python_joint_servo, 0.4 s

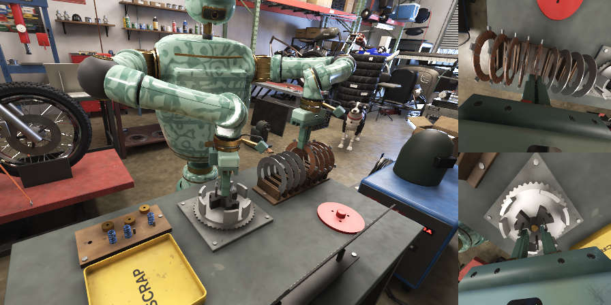R joints 99 24 -102 95 -117 93 -29, 484 -83 950, 0 0 -100, 95 -31 0, 24. L joints 108 51 -101 119 -117 103 46, 421 218 1016, 0 0 -100, 20 -98 -1, 3. Torso joints 332. Base. Camera 951 -299 1304, -81 39 -43, 40 91 6
right.servo_j([1.733, 0.411, -1.788, 1.653, -2.043, 1.631, -0.511])
right.gripper.move(0.024)
left.servo_j([1.886, 0.899, -1.759, 2.070, -2.044, 1.794, 0.800])
left.gripper.move(0.003)
torso.move(0.332)
base.move(0.000, 0.000, 0.000)

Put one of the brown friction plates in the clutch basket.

right.servo_j([1.835, 0.444, -1.725, 1.647, -1.942, 1.723, -0.560])
left.servo_j([2.077, 0.881, -1.692, 2.003, -1.930, 1.990, 0.663])
left.gripper.move(0.000)
